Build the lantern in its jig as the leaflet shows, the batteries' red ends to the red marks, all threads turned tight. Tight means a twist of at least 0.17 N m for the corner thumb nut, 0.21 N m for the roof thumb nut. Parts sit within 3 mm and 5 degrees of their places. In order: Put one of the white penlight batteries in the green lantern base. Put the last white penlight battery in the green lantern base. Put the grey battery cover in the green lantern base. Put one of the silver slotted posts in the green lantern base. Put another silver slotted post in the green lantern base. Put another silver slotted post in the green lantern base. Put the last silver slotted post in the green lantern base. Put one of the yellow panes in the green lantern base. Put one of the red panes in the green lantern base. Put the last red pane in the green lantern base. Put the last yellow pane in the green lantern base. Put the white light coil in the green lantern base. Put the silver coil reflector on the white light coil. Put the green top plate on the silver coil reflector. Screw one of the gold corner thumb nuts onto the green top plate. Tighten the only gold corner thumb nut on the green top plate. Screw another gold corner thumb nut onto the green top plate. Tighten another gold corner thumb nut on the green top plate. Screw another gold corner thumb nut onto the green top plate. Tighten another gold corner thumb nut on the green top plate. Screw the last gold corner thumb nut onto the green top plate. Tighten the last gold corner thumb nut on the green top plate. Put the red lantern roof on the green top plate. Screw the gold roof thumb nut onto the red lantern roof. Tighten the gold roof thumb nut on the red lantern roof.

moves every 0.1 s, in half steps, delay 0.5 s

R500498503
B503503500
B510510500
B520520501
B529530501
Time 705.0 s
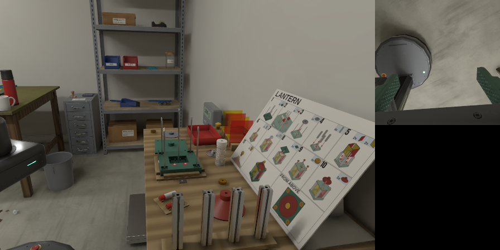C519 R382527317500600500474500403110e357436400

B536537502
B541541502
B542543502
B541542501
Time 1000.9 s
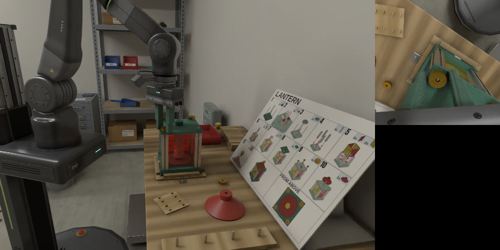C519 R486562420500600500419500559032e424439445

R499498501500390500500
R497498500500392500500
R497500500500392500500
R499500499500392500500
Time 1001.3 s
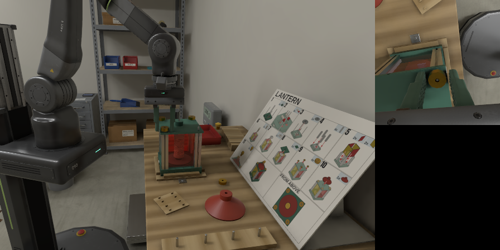C519 R486562420500600500402500480032e424439445

R500500500500390500500
R499498501500390500500
R499498501500392500500
R497500500500392500500
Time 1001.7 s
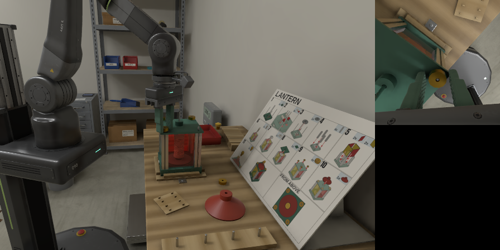C519 R486562420500600500449500414032e424439445

R497500500500390500500
R499498501500390500500
R500498500500392500500
R499500499500392500500
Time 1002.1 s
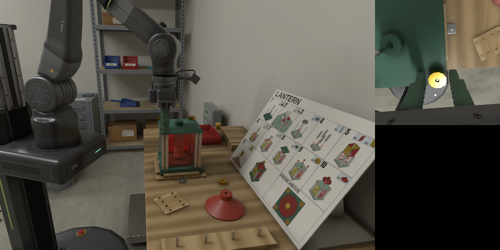C519 R486562420500600500529500404032e424439445

R497500500500392500500
R499500501500390500468
R499498501500390500500
R499498499500398500500
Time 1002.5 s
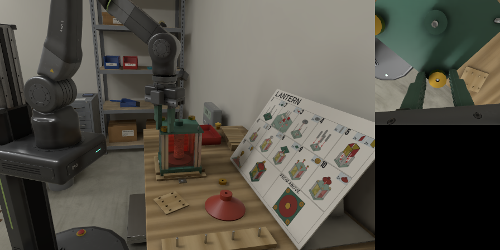C519 R486562420500600500594500466032e425439445

R500498500501434499500
R500498500501480499500
R500498500499538499500
R500498500499586499500
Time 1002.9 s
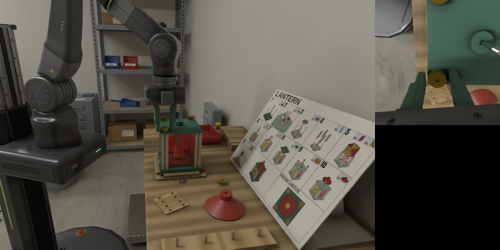C519 R486562420499600500593501538029e425439445

R500498500500604500500
R499498499500606500500
R499498499500608500500
R499498499500608500500
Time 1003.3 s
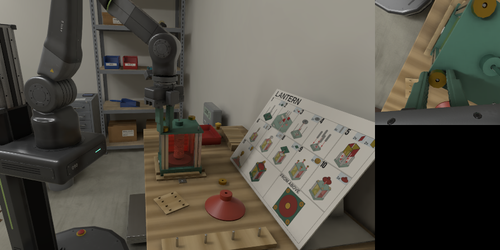C519 R486562420499600500574500567024e425439445

R499498499500608500500
R499498499500608500500
R499498499500608500500
R499498499500608500500
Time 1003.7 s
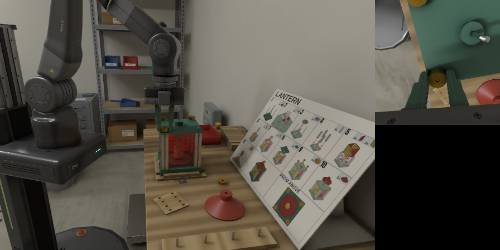C519 R486562420500600500600500495024e425439445

R499498499500606500500
R497498500500606500500
R497498500500608500500
R497498500500608500500
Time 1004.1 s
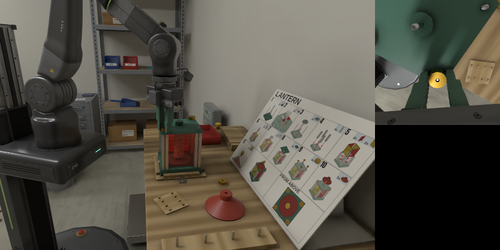C519 R486562420500600500564500424024e425439445

R497498500500608500500
R497498500500608500500
R499498501500608500500
R499498501500608500500
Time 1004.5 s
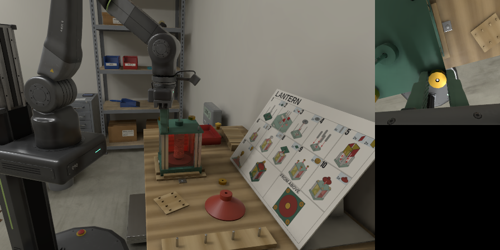C519 R486562420500600500478500402024e424439445

R500498500500606500500
R500498500501606501500
R499498501500608500500
R499500501500602500500
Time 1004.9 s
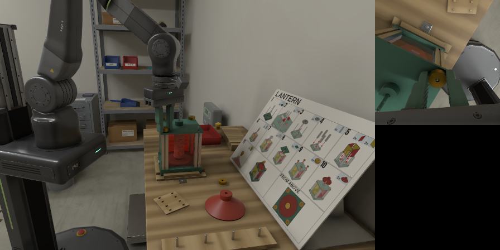C519 R486562420500600500419500441024e424439445

R499500501500562500500
R500500500500522500500
hold
hold
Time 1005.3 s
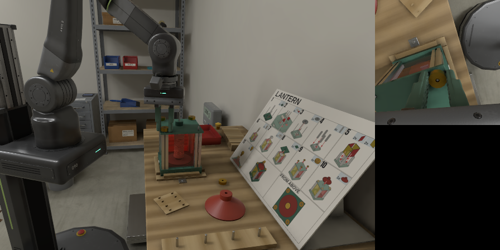C519 R486562420500600500404500528023e425439445

R500500500500544500500
R499500501500580500500
R500500500499560499500
hold
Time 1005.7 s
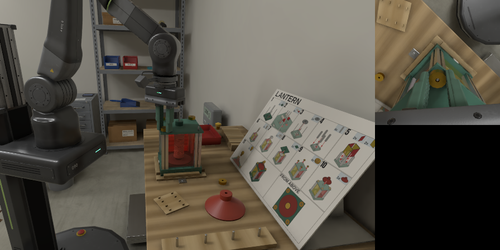C519 R486562420499600500415500553022e425439445

hold
R497498500500502500500
hold
R497498500500502500511
